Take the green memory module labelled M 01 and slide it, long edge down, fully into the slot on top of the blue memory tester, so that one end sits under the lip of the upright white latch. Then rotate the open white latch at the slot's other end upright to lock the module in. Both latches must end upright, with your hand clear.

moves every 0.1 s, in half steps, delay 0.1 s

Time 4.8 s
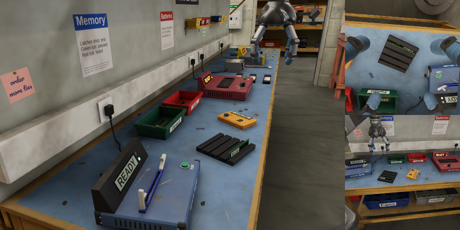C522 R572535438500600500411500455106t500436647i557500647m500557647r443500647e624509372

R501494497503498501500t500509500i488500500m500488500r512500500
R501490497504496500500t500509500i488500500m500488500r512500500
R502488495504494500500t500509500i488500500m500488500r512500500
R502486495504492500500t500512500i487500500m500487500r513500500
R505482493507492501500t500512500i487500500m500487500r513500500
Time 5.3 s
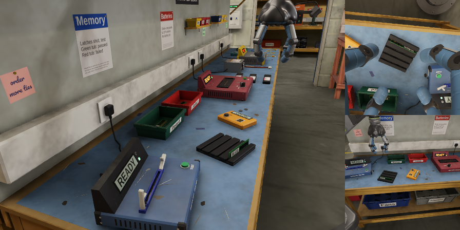C522 R572534438500600502411501453075t500449647i540500647m500540647r460500647e624508371

R504480491509490500500t500512500i487500500m500487500r513500500
R503478489511488499500t500512500i489500500m500489500r511500500
R502476487511486499500t500512500i494500500m500494500r506500500
R501474486511486499500t500512500i496500500m500496500r504500500e502488470
R501472486512484498500t500505500i496500499m500496499r504500499e498488467
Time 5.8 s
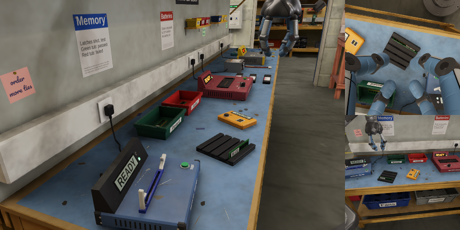C522 R573530436500600509416504447040t500467647i524500647m500524647r476500647e626507367

R500472484511484496500t500507497i486500494m500486494r514500494e497488465
R499472482513482495500t500503500i499500500m500499500r501500500e497488465
R497474481514480492500t500504498i496500498m500496498r504500498e495488466
R492474482516478491500t500498501i506500502m500506502r494500502e493488463
R489474481515478490500t500500501i503500501m500503501r497500501e489488463
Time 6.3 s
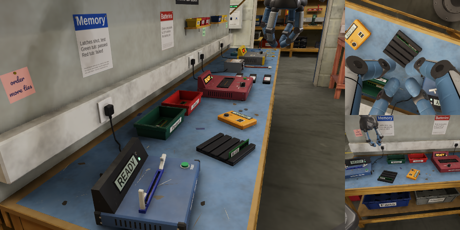C522 R573524433501598518423512437025t500477646i517500645m500517645r483500645e625504359

R488476479514476488500t500504499i496500498m500496498r504500498e486488462
R484480479515476485500t500510496i487500494m500487494r513500494e483488461
R483484482514474483500t500502500i502500501m500502501r498500501e480490463
R479488482513474482500t500498502e476490465
R475492484511472478500i510500504m500510504r490500504e473490467
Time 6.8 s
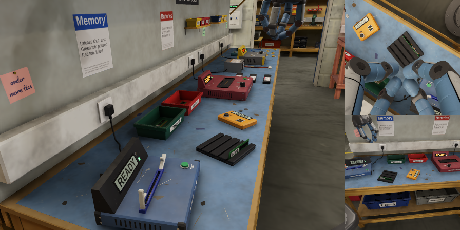C522 R570518429506595530438527427013t500483644i512500642m500512642r488500642e622502351

R472498486510472476500e469492469
R469504490509470475500e466492471
R469510494506470474500e463494475
R467516498503470473500e461494478
R466524500502470471500e459496484
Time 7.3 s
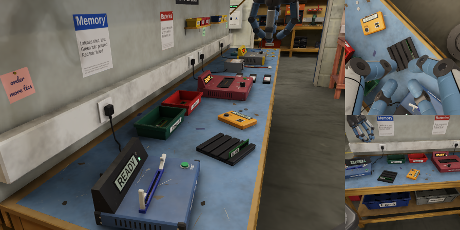C522 R565518426515591539461542418027t500478647i521500646m500521646r479500646e615500344

R465532503499468469500e457496487
R464540509496466468500e458498494
R466546512493466467500e454500500
R467552516492468468500
R471560518487468468500
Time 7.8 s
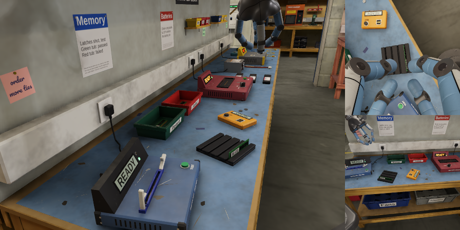C522 R557525427526587543493546412027t500478647i522500646m500522646r478500646e606499342

R474566523485468469500
R475574525482466471500
R480578527480466472500e466506525
R485582527477466474500e470508532
R490588528474464473500e476508540
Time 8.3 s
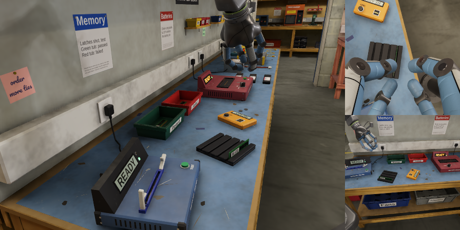C522 R552539432535584541525534409027t500478647i522500646m500522646r478500646e596500345

R492600532469462473500e476510547
R498598529469462476500e480512547
R502590524470466482500e488512545
R503588521469466485500e493512545
R506588519468468488500e499512548
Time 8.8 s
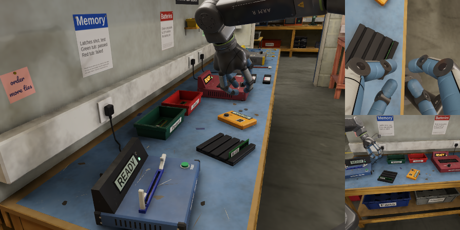C522 R551559438541585533553508415027t500478647i522500646m500522646r478500646e592502354

R507584517470468491500e504512548
R511582512469468494500e510514547
R512576509469468497500e516512546
R511570508470470500500e520514544
R510566506471470502500e524514544
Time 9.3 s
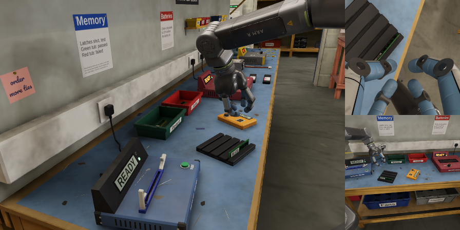C522 R552578441540589523572485432027t500478647i522500646m500522646r478500646e593505365

R511560503473470505500e529514541
R510554501474470507500e533514539
R510548501475472509500e535514535
R509542500478474510500e536514533
R509536500481474511500e539512529
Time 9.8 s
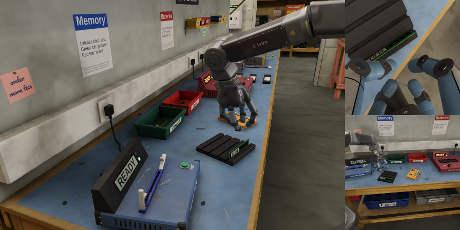C522 R554591441533594512585476454027t500478647i522500646m500522646r478500646e599508374

R506530499483476514500e541512525
R506526499484476513500e542512523
R506520499485478515500e541512521
R504516498487478514500e541512516
R504510500490480515500e542510514
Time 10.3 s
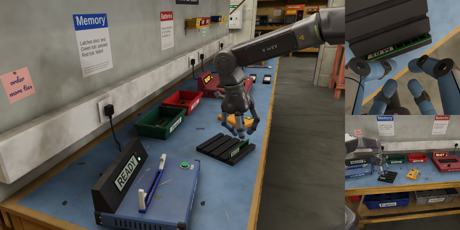C522 R556598441523597505594479474027t500478647i522500646m500522646r478500646e607511380

R502506499492482514500e540510510
R504504500494482515500e539510508
R503502501496484514500e536508508
R504500500496486514500e534508504
R503496501497488511500e530508504
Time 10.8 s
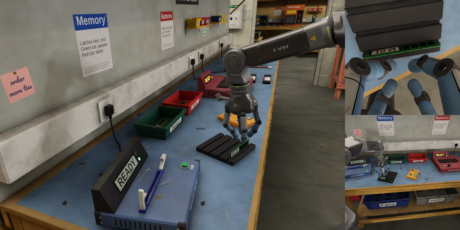C522 R556599441511599501599489489027t500478647i522500646m500522646r478500646e616513382

R503496501497488511500e529508502
R503494501499488510500e526506502
R503496501500490509500e523506501
R503496501499492507500
R503498501500494504500
